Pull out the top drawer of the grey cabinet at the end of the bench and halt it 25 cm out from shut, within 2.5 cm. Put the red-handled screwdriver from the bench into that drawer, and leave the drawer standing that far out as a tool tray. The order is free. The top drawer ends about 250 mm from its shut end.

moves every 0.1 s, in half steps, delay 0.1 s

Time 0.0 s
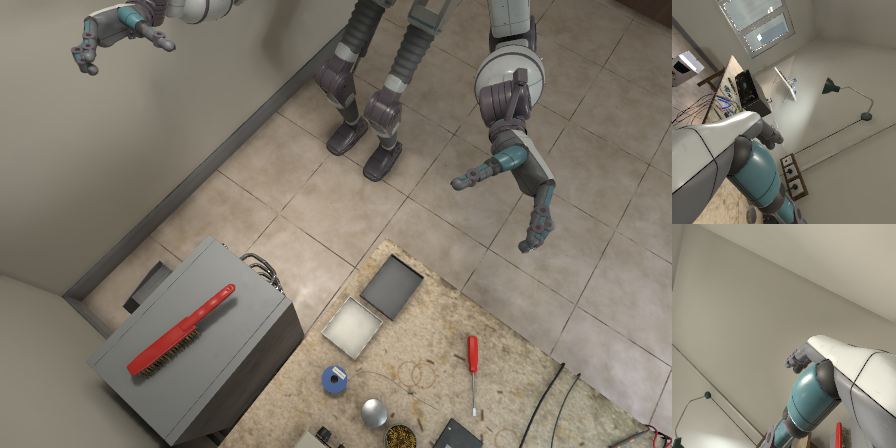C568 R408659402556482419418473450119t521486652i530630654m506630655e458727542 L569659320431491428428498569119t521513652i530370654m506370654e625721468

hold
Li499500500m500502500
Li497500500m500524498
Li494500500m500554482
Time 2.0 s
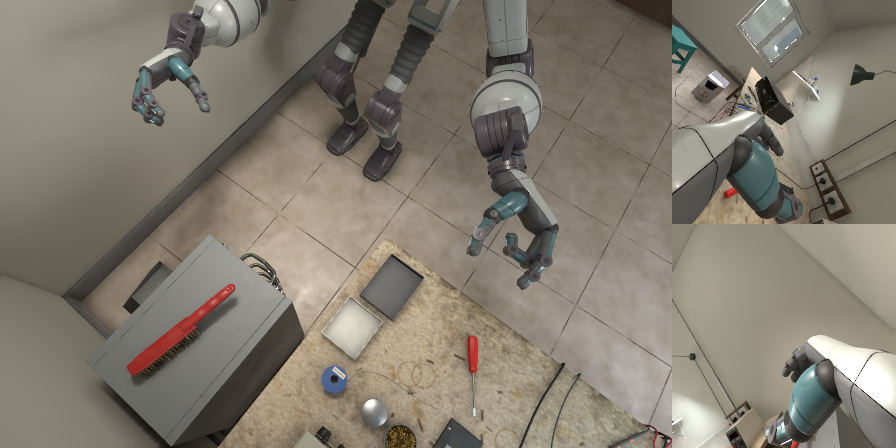C568 R426689390550508414423458451074t521510654i530604655m506605654e471730543 L574672300444512418417493556047t522490653i521399655m508445593e621723451

R552584465513506522500t500509500i500489500m500488500e496496517 L511538444517486492500t500490500i500505500
R552584467513506522500t500509500i500489500m500489500e496498515 L511536444517486492500t500490500i500505500
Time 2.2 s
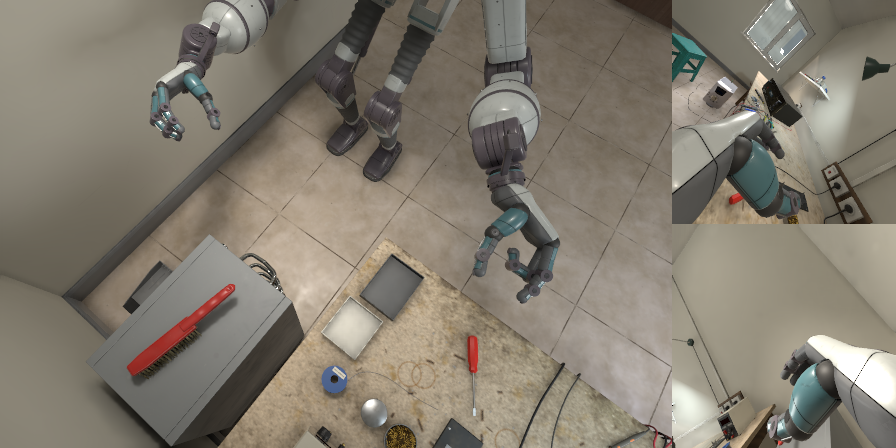C568 R431698386547517413426454451060t521517653i530597655m506597655e474730543 L575677293449520416414492551038t522483653i522405655m508445593e619723444

R552584467513506522500t500509500i500494500m500495500 L513536444519486491500t500499500i500504500
R552584465513506522500t500509500i500495500m500495500 L513536444519486489500t501487498i502518497m501500497
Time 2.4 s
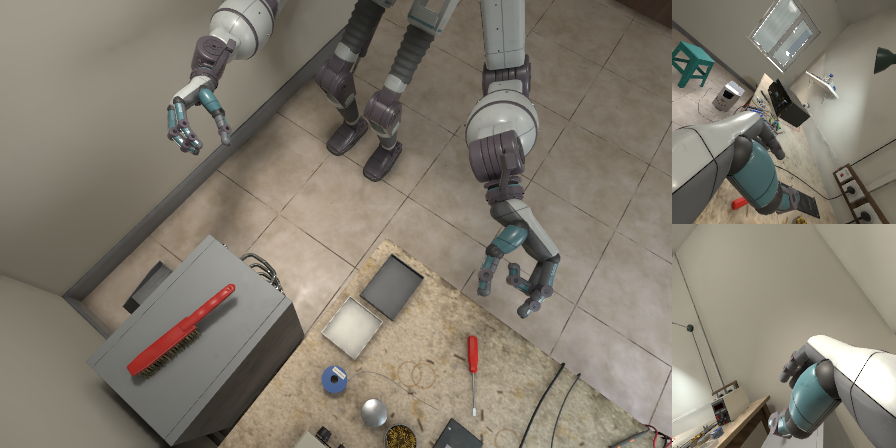C568 R435705383544523413428451451052t521520654i530592655m506592655e473730545 L576680289453525415412492547033t522479653i522406655m508445593e617723438

R552584463513506524500t500507499i500492499m500496499e509502493 L513538444517486490500t499500500i500502500m501500500
R549584461513506524500t500499500i500498500m500498500e510504487 L511540446517486492500t500497500m500500501
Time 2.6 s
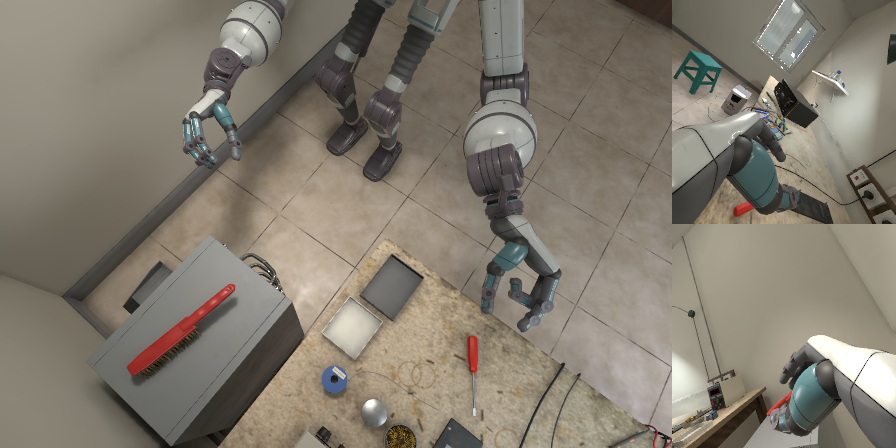C568 R441715379540530413431448450043t521526654i530589655m506589655e476731543 L578684283458532415410492542028t522477653i522411654m508445592e615723432

R543584460513508522500t500501500e531508474 L508546453517486492500
R543584456513508522500e547510461 L509554460517486492500
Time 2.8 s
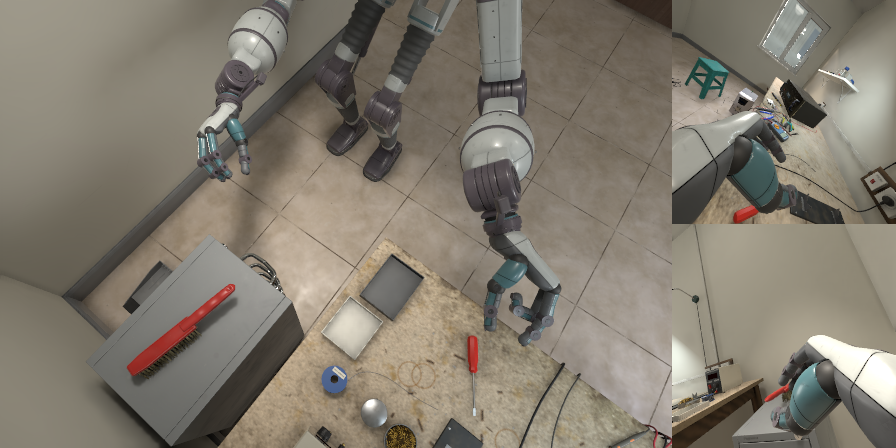C568 R446724375534538414435444449037t521529653i530585654m506587654e476731542 L579689277463538415407492537025t521474653i522413654m509445592e612722426

R538584451513506522500e546508453 L506560481517486490500
R533584447513506522500e543508446 L499560506517486490500
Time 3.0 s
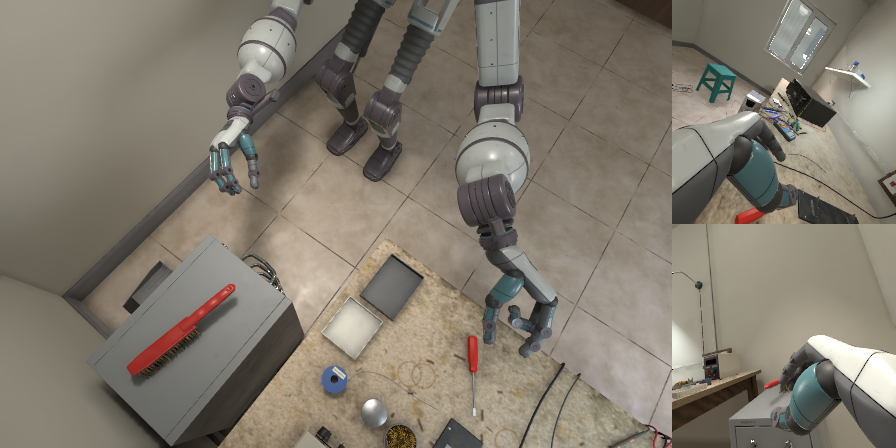C568 R451736369527546415439440448039t521528653i530587655m506587654e481732539 L581697272470546416405494530026t522474653i522410655m508445593e609722422

R529584446513506522500e539506442 L492554531517486492500
R525582442513506522500e536504437 L486546548517486492500
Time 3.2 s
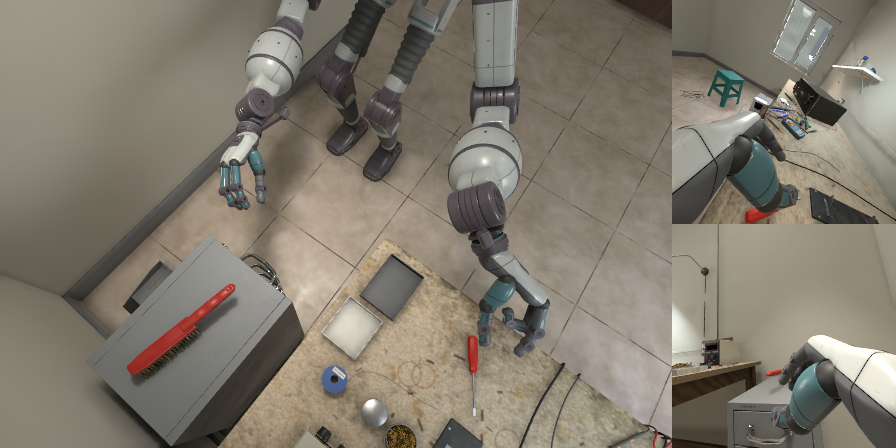C568 R454745363521552417443438447038t522529653i530587655m506587654e484733533 L581703274476552418403495525026t522474653i522410655m508445593e606723421

R520578439511506523500e531502433 L485536554517486492500
R516576439511506523500e529500432 L483530557517486492500
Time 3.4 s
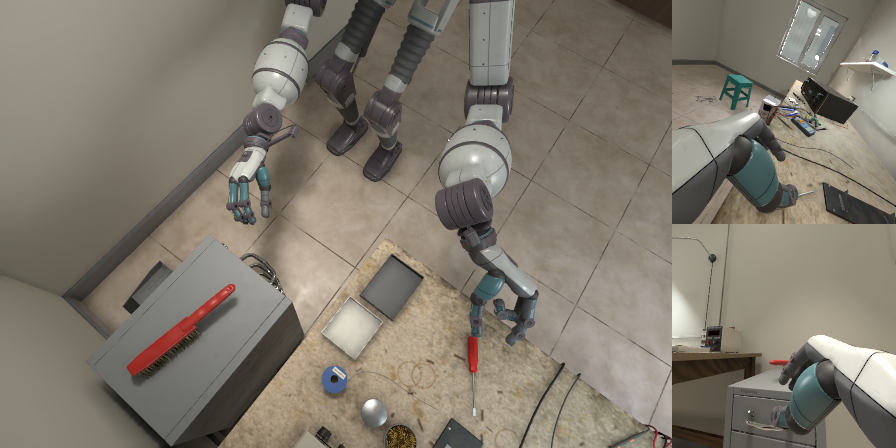C568 R456754356515556419447435445038t522529653i530587655m506587654e487733527 L580708279482558420402497520026t522474653i522410655m508445593e604724423

R509562450511506519500e524498440 L486522548515488494500
R506542467508504513500e520496457 L490512534511492494500
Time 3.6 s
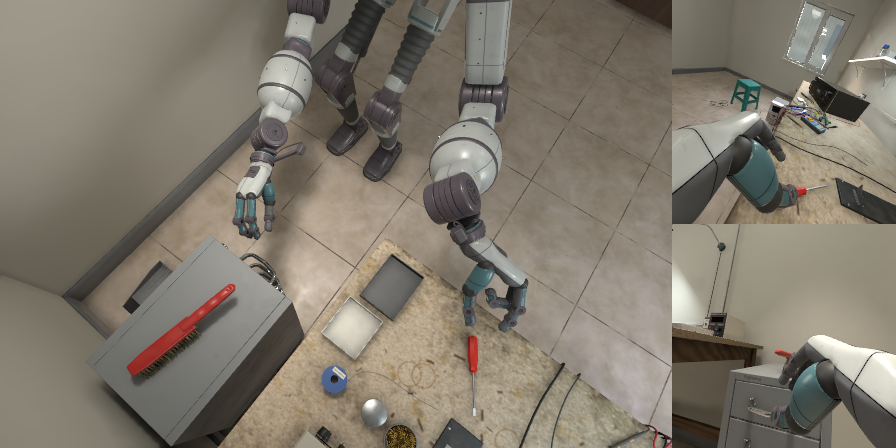C568 R457762350508560421451433444038t522529653i530587655m506587654e488733519 L578711285488563423401498515026t522474653i522410655m508445593e601726426

R504522483505502507500e517498476 L494506517
R503508494e513498488
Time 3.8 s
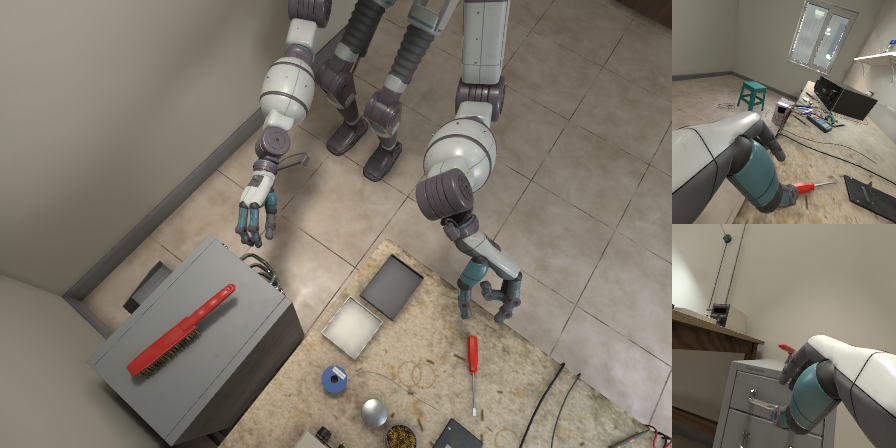C568 R458766347505563422453433443038t522529653i530587655m506587654e489733515 L577713288491565425401500512026t522474653i522410655m508445593e599726427

L500500502
hold
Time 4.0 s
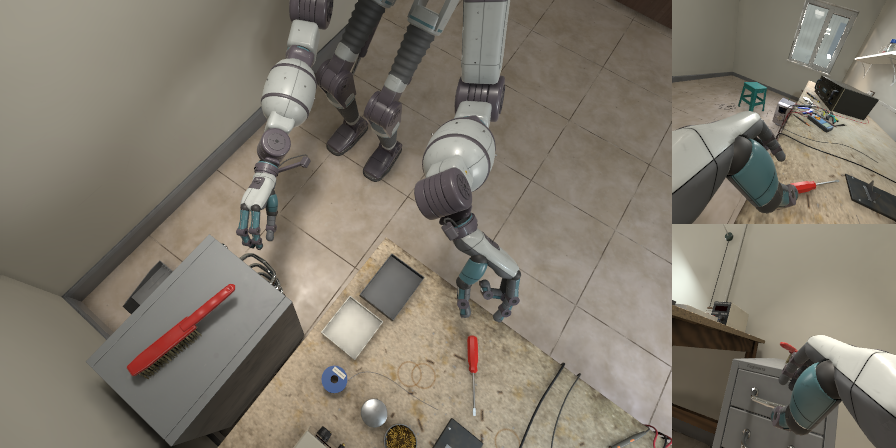C568 R458766347504563423453433443038t522529653i530587655m506587654e490733513 L577713289491565425401500512026t522474653i522410655m508445593e599726427

L500500500
R499504492 L499506492
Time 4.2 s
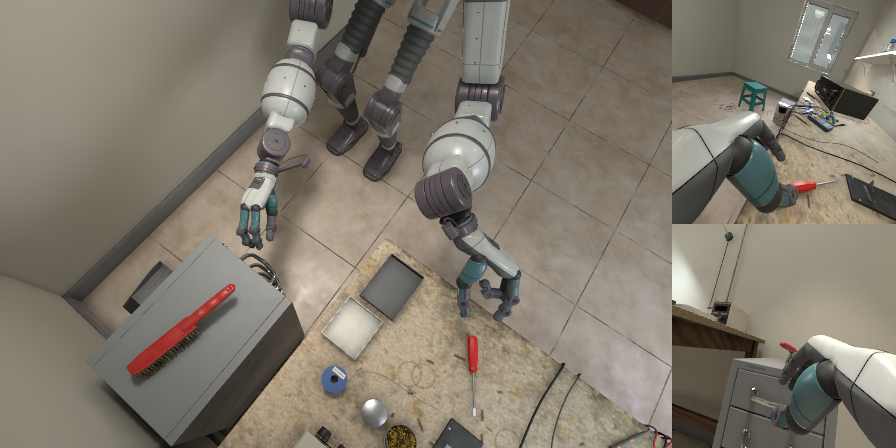C568 R458766347504563423453433443038t522529653i530587655m506587654e490733514 L577713289491566425401500512026t522474653i522410655m508445593e599726427

R500512482 L500516482
R500522470 L500526468
